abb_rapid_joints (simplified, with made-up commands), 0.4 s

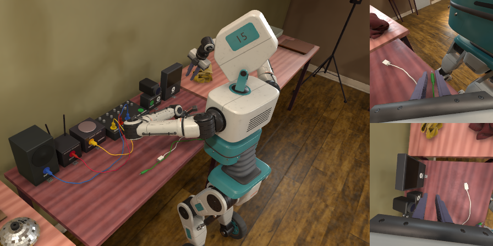R joints 116 38 -99 104 -87 83 -34, 517 -150 252, 35 0 -94, -92 -18 -35, 26. L joints 71 41 -97 123 96 -46 -45, 253 -25 45, -29 -63 -72, -90 43 0, 26. Torso joints 321. Base. Camera -583 1074 1180, 52 -59 -61, -68 -72 11
T_ROB_R: MoveAbsJ [115.8,37.7,-98.8,104.1,-87.4,83.3,-34.1], v10, fine, tool0;
T_ROB_R: g_MoveTo 26.3;
T_ROB_L: MoveAbsJ [70.8,41.0,-97.0,122.9,96.4,-46.1,-44.8], v10, fine, tool0;
T_ROB_L: g_MoveTo 25.6;
Set_torso [321.1];
Set_base [0.0,0.0,0.0];

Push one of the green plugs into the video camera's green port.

T_ROB_L: MoveAbsJ [67.7,40.2,-98.3,120.2,94.8,-44.8,-47.8], v80, fine, tool0;
Set_base [0.1,0.0,0.0];
